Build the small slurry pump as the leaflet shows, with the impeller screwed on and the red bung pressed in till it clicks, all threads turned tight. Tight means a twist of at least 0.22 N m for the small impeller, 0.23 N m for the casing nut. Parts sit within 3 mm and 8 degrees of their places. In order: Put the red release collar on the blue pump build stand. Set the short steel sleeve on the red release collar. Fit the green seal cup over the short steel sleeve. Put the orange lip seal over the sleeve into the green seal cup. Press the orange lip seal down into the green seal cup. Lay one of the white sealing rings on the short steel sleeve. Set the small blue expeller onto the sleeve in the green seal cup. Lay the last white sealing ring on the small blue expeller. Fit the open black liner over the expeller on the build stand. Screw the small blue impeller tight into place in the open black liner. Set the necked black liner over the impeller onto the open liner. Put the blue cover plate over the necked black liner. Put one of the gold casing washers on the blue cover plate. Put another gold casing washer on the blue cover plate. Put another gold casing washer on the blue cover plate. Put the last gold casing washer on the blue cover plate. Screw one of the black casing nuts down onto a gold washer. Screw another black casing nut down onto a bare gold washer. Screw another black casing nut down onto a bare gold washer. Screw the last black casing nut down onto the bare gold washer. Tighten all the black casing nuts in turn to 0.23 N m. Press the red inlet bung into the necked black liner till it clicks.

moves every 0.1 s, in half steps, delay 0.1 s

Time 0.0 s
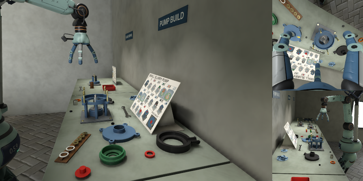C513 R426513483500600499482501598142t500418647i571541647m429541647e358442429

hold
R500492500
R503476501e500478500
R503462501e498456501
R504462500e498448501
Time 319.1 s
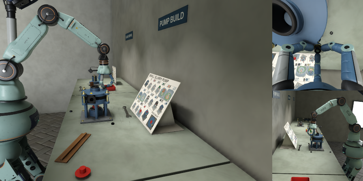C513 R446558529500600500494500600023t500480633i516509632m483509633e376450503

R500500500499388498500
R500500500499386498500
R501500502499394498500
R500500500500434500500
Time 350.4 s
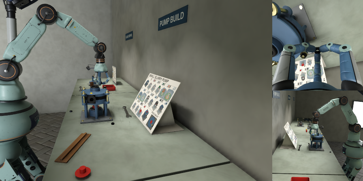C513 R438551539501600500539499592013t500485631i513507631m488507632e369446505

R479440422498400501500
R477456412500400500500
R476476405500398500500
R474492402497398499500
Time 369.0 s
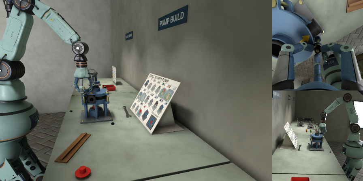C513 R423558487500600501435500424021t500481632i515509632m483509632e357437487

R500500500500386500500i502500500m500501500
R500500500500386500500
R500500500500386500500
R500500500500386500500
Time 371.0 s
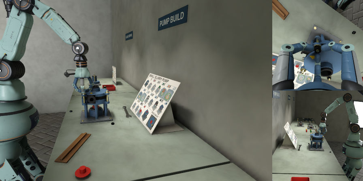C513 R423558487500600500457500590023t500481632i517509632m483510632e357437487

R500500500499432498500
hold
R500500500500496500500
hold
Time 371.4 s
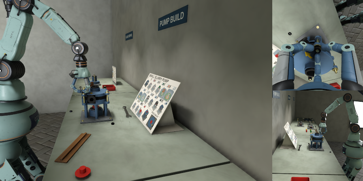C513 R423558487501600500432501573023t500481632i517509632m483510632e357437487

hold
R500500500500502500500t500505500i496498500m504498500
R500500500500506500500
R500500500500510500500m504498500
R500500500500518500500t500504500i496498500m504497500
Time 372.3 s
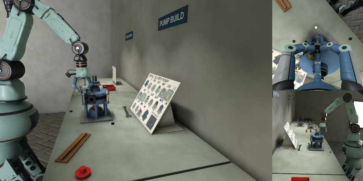C513 R423558487501600500479500598014t500485632i513507632m487508632e357437487

R500500500501612502500t500507496
R500500500501614502500i491495494
R500500500500614500500
R500500500500612500500
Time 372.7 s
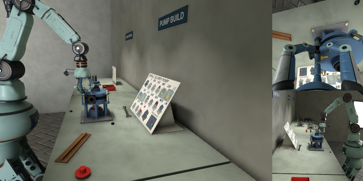C513 R423558487500600499560501580012t500486631i512507631m487507632e357438487

R500500500500614500500
R500500500502614499500
R500500500502614499500
R500500500501614502500
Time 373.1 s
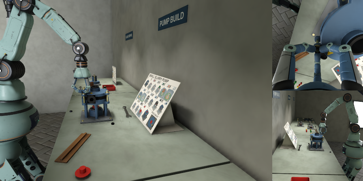C513 R423558487500600499600500508012t500486631i512507631m487507632e358438487

R500500500501616502500
R500500500500616500500
R500500500502614499500
R500500500502612499500
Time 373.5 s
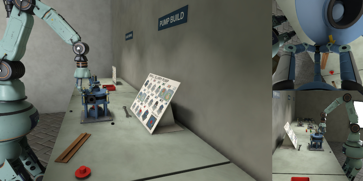C513 R423558487499600500570500429012t500486631i511507631m487507632e358438487

R500500500500614500500i493494494m510496493
R500500500500614500500
R500500500500612500500
R500500500501614502500
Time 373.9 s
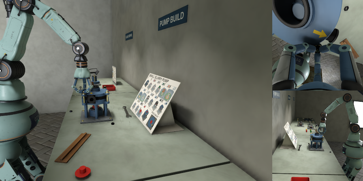C513 R423558487500600500492500400012t500486631i512507631m487507632e358438487

R498500501501614502500
R498500501500612500500
R500500500500614500500
R500500500500606500500
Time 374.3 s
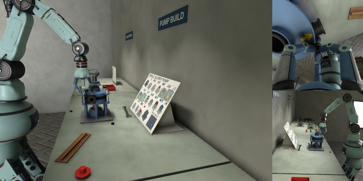C513 R423558487500600501419500441012t500486632i512507631m488507632e358438487

R500500500500566500500
hold
Rt500505497i494494495m509497495
R500500500500500500500t500503497i496495496m507498496
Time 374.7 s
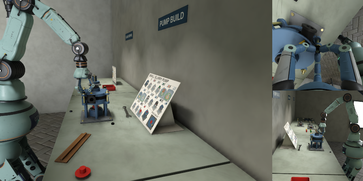C513 R423558487500600500402500478012t500486632i512507631m488507632e357438487

Rt500503498i497496497m505498497
R500500500500498500500t500501499i499499499m502499499
R500500500500494500500t500499500i501501500m499500500
R500500500500490500500t500497500i502502500m497502500
R500500500500482500500t500496500i503502500m497502500
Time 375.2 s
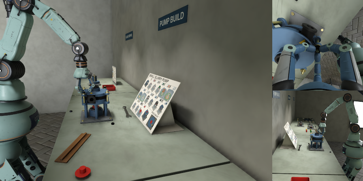C513 R423558487500600500403500474015t500485631i513508631m486507632e357438487

R500500500500446500500
R500500500500406500500
R500500500499390498500t500499501i502501501m499501501
R500500500499386498500t500499501
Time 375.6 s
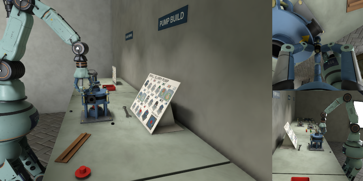C513 R423558487500600501435501424020t500481632i515509632m484509632e357438487

R500500500500386500500
R500500500500386500500m499501500
R500500500500386500500
R500500500500388500500
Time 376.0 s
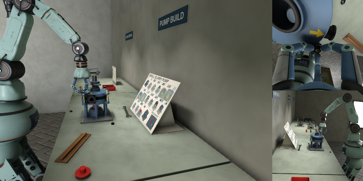C513 R423558487499600501515501401022t500481632i516510632m483510632e358438487

R500502500499386498500
R500500500499384498500
R500500500500386500500
R500500500500386500500
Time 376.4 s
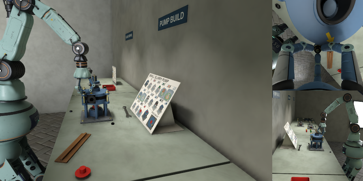C513 R423558487500600500585500447023t500481632i517510632m483510632e358438487

R500500500500386500500
R500500500497388499500
R500500500497388499500
R501500502500386500500
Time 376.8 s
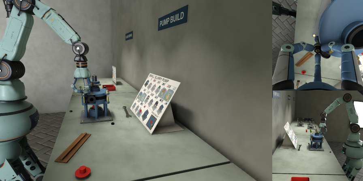C513 R423558487500600499595500530023t500481632i517510632m483510632e358438487

R500500500500386500500
R500500500500386500500
R500500500500386500500
R500500500499388498500
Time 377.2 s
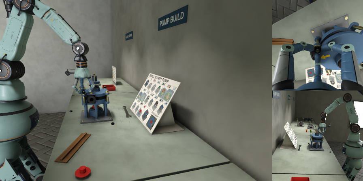C513 R423558487500600500539500592023t500481632i517510632m483510632e358438487

R500500500499388498500
R500500500498386501500
R500500500498386501500
R500500500500392500500
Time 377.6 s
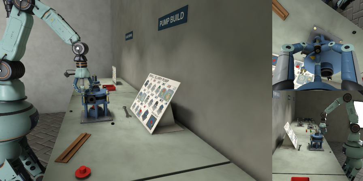C513 R423558487500600500456500590023t500481632i517510632m483510632e358438487

R500500500500436500500
R500500500499478498500
hold
R500500500500500500500
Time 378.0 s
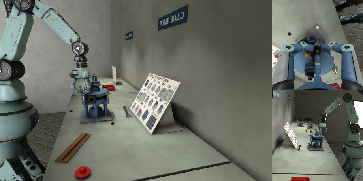C513 R423558487501600500432501573023t500481632i517510632m483510632e357437487

hold
R500500500t500505500i496498500m504497500
R500500500500502500500
R500500500500504500500i496498500
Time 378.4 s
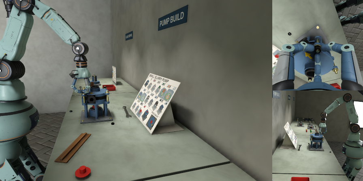C513 R423558487501600500432501574017t500484632i514508632m485508633e357437487

R500500500500508500500t500504500i496498500m504498500
R500500500500520500500t500499500i500499500m501500500
R500500500500556500500t500502498i496497497m504498497
R498502501500594500500t500505496i492495494m508495494
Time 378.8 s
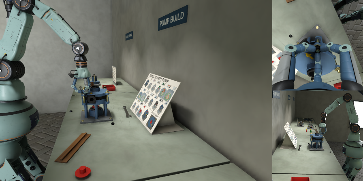C513 R423558487501600499450501587014t500485633i514507633m487508633e357437487

R500502500502608499500t500508495i489495492m510493492
R500500500503614501500
R500500500501614502500
R500500500500612500500t500506496
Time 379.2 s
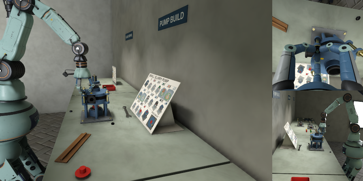C513 R423559487500600499531501595012t500486632i511507632m487507632e358438487

R500500500500614500500i492494494
R500500500501614502500m510495493
R500500500501612502500
R500500500500614500500
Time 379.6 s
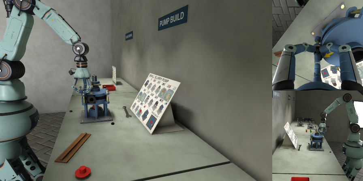C513 R423559487499600499592501539012t500486632i512507632m487506632e358438487

R500500500500616500500
R500500500502614499500
R500500500502612499500
R500500500500612500500
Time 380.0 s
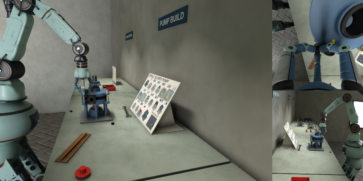C513 R423559487500600500589500455012t500486632i512507632m487507632e358438487

R500500500500614500500
R500500500500614500500
R500500500501614502500
R500500500502614499500
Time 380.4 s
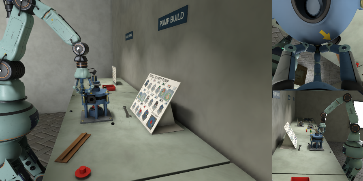C513 R423559487499600500524500403012t500486632i512507632m487507632e358438487

R498500501500614500500
R498500501500614500500
R500500500500612500500
R500500500500614500500
